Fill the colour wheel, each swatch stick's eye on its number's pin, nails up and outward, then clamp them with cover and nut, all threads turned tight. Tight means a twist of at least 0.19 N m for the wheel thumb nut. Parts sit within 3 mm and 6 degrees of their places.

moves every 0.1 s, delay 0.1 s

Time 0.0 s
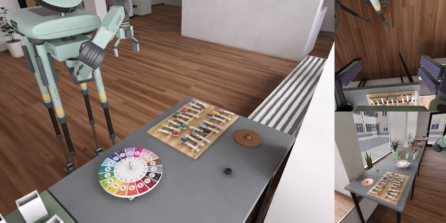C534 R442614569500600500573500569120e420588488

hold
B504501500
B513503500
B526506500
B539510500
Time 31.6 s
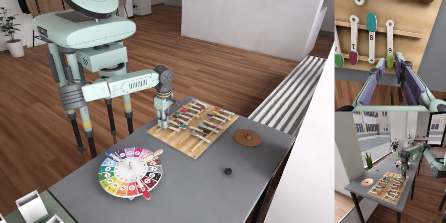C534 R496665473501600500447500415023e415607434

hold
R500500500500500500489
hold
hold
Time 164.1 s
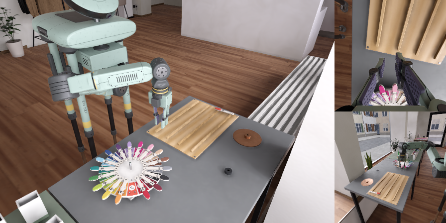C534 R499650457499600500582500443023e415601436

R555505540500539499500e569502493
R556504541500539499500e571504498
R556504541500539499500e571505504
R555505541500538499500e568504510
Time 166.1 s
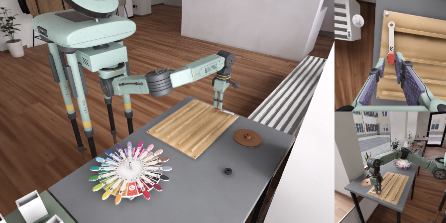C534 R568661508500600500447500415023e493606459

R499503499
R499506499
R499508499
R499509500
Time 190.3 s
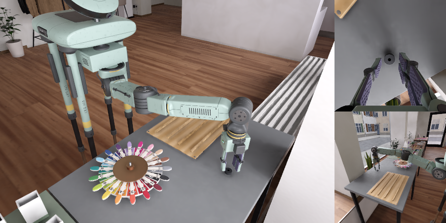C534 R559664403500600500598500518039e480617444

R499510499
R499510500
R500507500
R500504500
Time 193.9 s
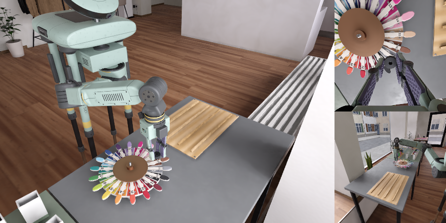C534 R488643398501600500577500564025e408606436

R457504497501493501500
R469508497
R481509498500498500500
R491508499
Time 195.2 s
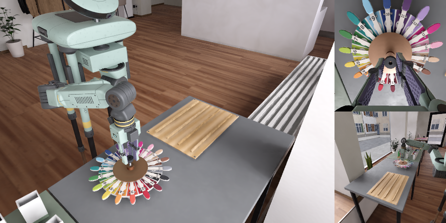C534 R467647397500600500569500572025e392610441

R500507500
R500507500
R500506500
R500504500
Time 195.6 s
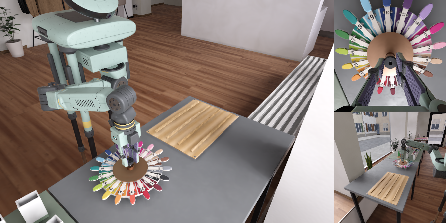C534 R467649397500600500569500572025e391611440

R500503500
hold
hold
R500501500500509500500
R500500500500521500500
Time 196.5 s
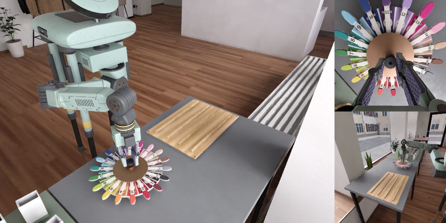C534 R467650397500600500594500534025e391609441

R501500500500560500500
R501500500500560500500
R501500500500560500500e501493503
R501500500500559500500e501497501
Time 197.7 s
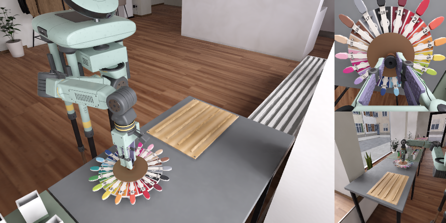C534 R467650397500600500443500418025e391601445

R501501499500561500500e501501499
R501501499500561500500e501500500
R501501499500559500500e501501499
R500501499500559500500
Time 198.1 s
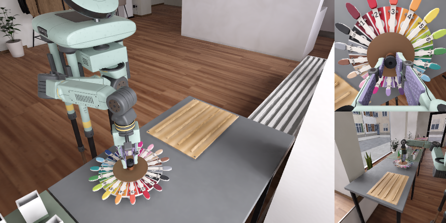C534 R467650397500600501401500488025e391601445

R500501499500559501500e501502498
R500501499500560501500
R500501499500560500500e500504498
R500501499500559500500e500502499
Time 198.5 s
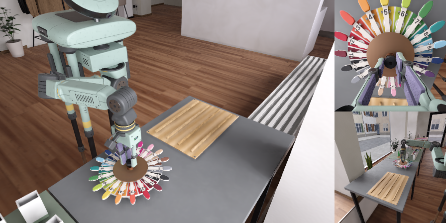C534 R467650397500600501425500566025e391601445

R500501499500559500500
R500501499500556500500
R500501500500544501500
R500501500500530501510e500498501
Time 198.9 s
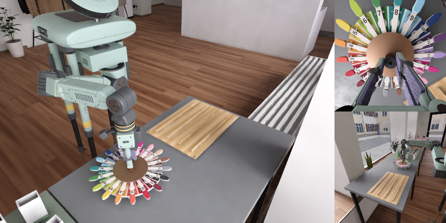C534 R467651397500600501506499600025e392597446

R500501500500515500508
hold
R500499500500501500500
R500499500
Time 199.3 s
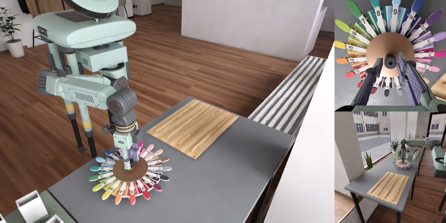C534 R467651397500600500525500597033e392598446

hold
hold
hold
R500500500500490500500
R500500500500479500500
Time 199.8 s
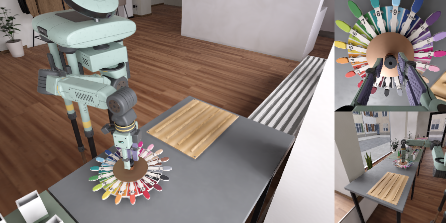C534 R467651397500600500524500597034e392598446

R500500500500463500500
R500500500500450500500e498517493
R500501500500443500500
R501501500500441500500
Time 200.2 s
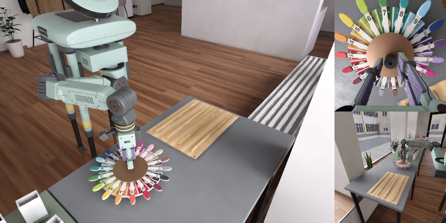C534 R467651397500600500467500594033e391602444

R501500500500440500500
R500500500500439500500
R500500500500438500500
R500500500500440500500e500504499
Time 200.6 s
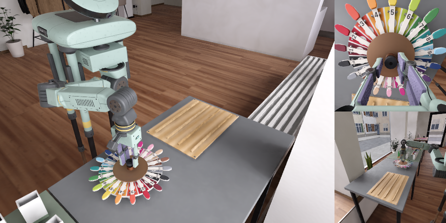C534 R467651397500600500407500537033e391609441

R500500500500440500500
R499500500500440500500e500505498
R500500500500439500500e499498501
R500500500500439500500
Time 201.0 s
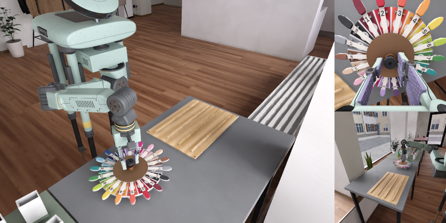C534 R467651397500600500411500455033e391612440

R500500501500439500500e500503499
R500501500501440500500e500497501
R500500500500438500500
R499499500500440500500e500501500
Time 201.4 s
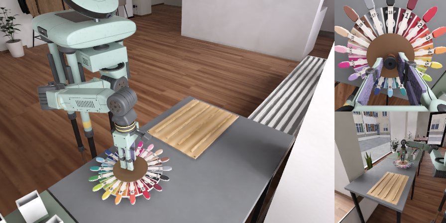C534 R467651397500600500476500403033e391611441

R500500500500438500500e500498501
R500500500500438500500
R500500500500440500500e500497501
R500501500500440500500e499498501
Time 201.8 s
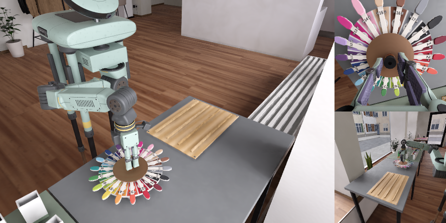C534 R467651397500600500559500419033e391611441

R500499500500439500500
R500500500500439500500e500499500
R500501499500439500500
R499499500500438500500e500503499
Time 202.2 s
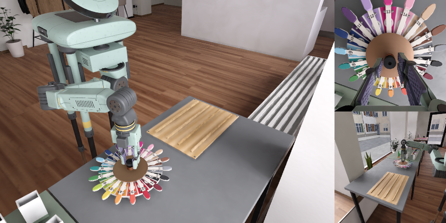C534 R467651397500600500600500491033e391611441

R500500500501440500500
R500500500500443500500
R501500500500454500500e501505498
R500500500500468500484e499492503
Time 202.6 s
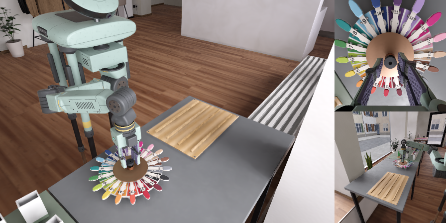C534 R467651397500600500575499566033e391614440

R500500500500484500500
hold
hold
R500500500500500500500
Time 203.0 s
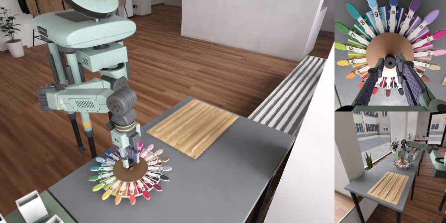C534 R467651397500600500559500580026e391612440

hold
hold
hold
R500500500500510500500
R500500500500521500500
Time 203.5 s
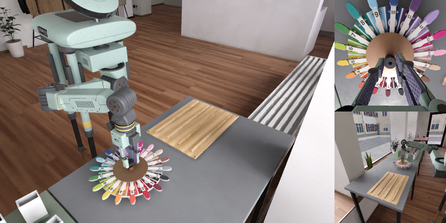C534 R467651397500600500559500580026e391612440

R500500499500538500500
R500500499500550501500e500485506
R500500499499558501500
R500500499499560500500
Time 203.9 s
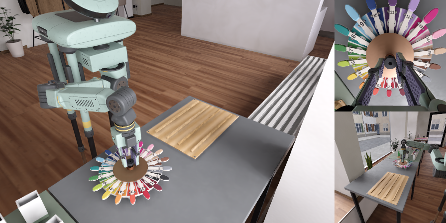C534 R467651397500600501590500544025e391609442

R500500499499561500500
R500500499500562500500
R500500499500562500500e501494502
R500500499500561501500
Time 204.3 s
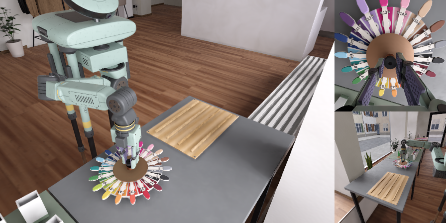C534 R467651397500600501592500462025e391602444

R500500499500562501500e500502499
R500500499499561500500
R500500499499560500500e499503499
R500500500500560501500e500500500
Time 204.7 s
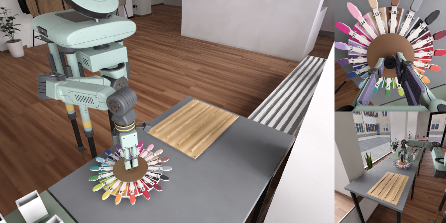C534 R467651397500600500521500402025e391602444

R500500500500562500500e500500500
R500500500500561500500e500500500
R500500500500562500500
R500500500500561501500e501501499
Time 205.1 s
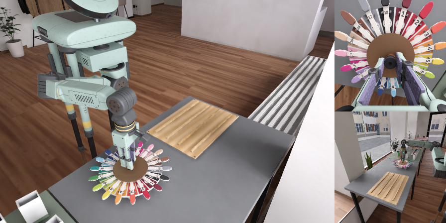C534 R467651397500600500449500414025e391602444

R500500500500560501500
R500500500500561500500e500504498
R500500500500561500500
R500500500500561500500e500502499
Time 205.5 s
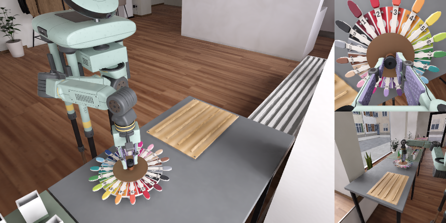C534 R467651397500600500401500483025e391601445

R501500500500561500500e500501499
R501500500500560500500e500500500
R501500500500561500500e501500500
R501500500500562500500
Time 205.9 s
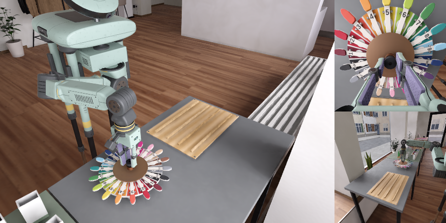C534 R467651397500600500422500563025e391601445

R501500500500560500500e501501499
R501500500500557500500e500501499
R501500499500545500500
R501500499500531500510
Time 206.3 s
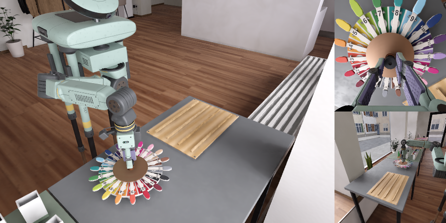C534 R467651397500600500496500600025e391601445

R501500499500517500508
hold
hold
hold
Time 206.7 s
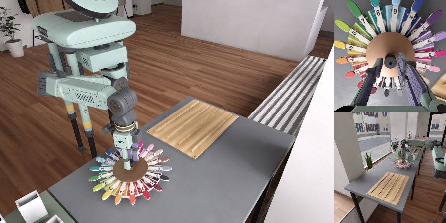C534 R467651397500600500525500597033e392599446

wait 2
R500500500500491500500
R500500500500479500500
R500501500500462500500
R500501500500449500500
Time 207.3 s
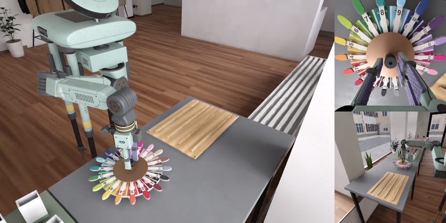C534 R467651397500600500512500599033e391600445

R500500501500442500500
R500500500500439500500e500519492
R500500500500439500500
R501501500500439500500
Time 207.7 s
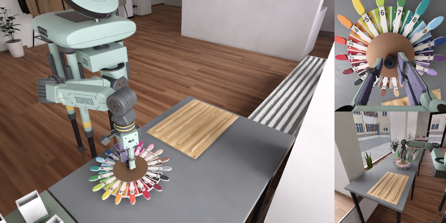C534 R467651397500600500440500580033e391606443

R500500500500439500500
R500500500500438500500e501501499
R500500500500440500500
R500499500500441500500e500500500
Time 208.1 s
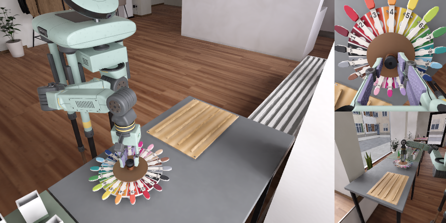C534 R467651397500600500400500505033e391611441

R500500500500440500500e500497501
R499500500500439500500
R500500501500439500500e499501500
R500501500500439500500e500497501
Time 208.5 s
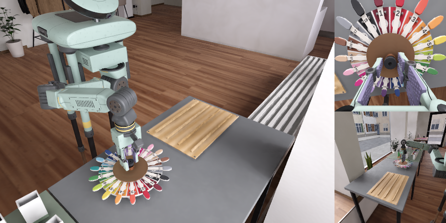C534 R467651397500600500430500429033e391611441

R500500500500440500500
R500500500500440500500e500498501
R500500500500439500500e500499500
R499500500500440500500
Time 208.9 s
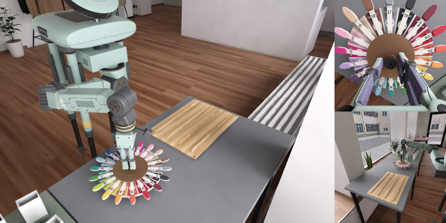C534 R467651397500600500509500400033e391611441

R500500500500440500500e499499501
R500501500500439500500
R500499500500439500500e500501500
R500500500501440500500e500497501
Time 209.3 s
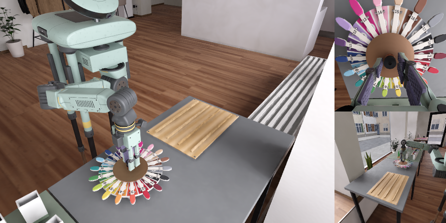C534 R467651397500600500581500442033e391611441

R500500499500439500500
R500500500500440500500
R500500500500439500500e500500500
R500500500500443500500e500494502
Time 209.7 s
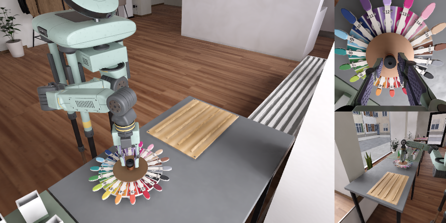C534 R467651397500600500597500523033e391612440

R500499500500454500500
R500500500500469500484
R500500499500484500500
R500500500500494500500
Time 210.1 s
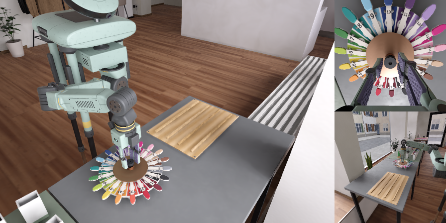C534 R467651397500600500563500577033e391612440

hold
hold
hold
hold
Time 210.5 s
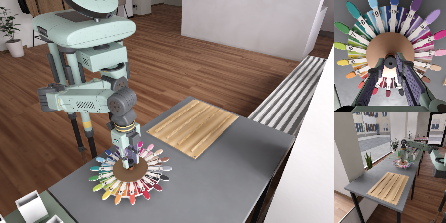C534 R467651397500600500559500581026e391612440

hold
R500500500500510500500
R500500500500521500500
R500500500500537500500
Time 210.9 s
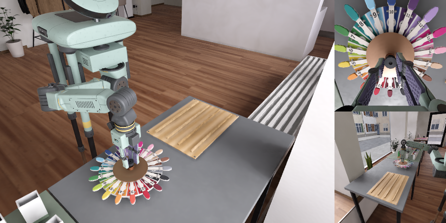C534 R467651397500600500566500575025e391612440

R500500500500550500500
R500500501500558500500
R501500501500560500500e500483507
R501500500500561500500
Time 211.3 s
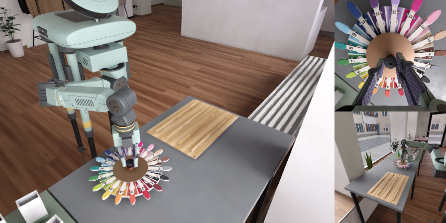C534 R467651397500600500599500514025e391608442

R501500500500560500500
R501500500500562500500e501492503
R501500500500560500500e501496501
R501500500500561500500e501499500
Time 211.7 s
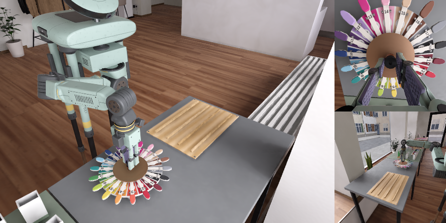C534 R467651397500600500576500435025e391602444

R501500500500562500500e501500499
R501500500500562500500e501498500
R501500499500560500500e501502498
R501500499500561500500
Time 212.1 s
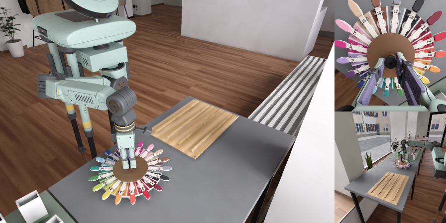C534 R467651397500600500500500400025e391602445

R501500499500561500500e502502498
R501500499500562500500e501500500
R501500499500561500500e501503498
R501500499500561500500e501500499
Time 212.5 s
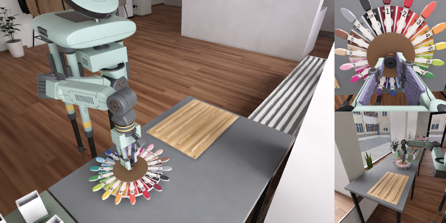C534 R467651397500600500424500435025e391602445

R500501499500561500500e501499500
R500501499499562500500e500501500
R500501499500561501500e501501499
R500501499500560501500e500503498
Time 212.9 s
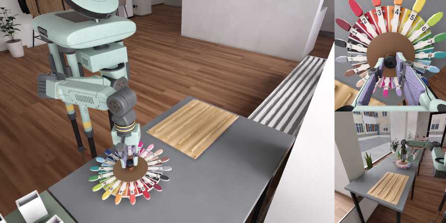C534 R467651397500600500401500516025e391602445

R500501499500560500500
R500501499500562500500e500503499
R500501500500561500500e500500500
R500501500500561500500
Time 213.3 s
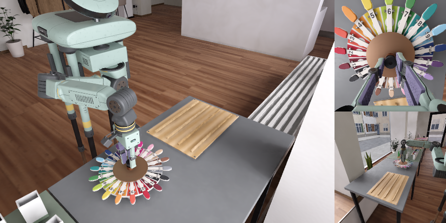C534 R467651397500600500447500585025e391602444

R500501500500557500500
R500501500500545501500e502492503
R500500500500530501510e499506498
R500500500500516500508
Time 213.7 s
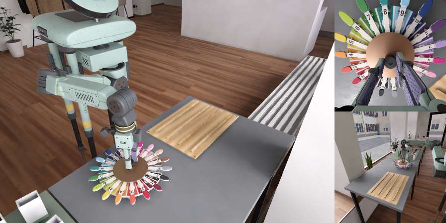C534 R467651397500600500516500599026e392598446

hold
R500500500500501500500
hold
hold
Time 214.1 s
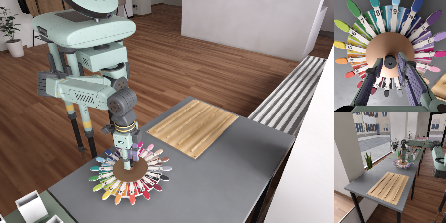C534 R467651397500600500525500597034e391600445

hold
R500500500500490500500
R500500500500479500500
R500500500500463500500
R500500500500449500500e498517493
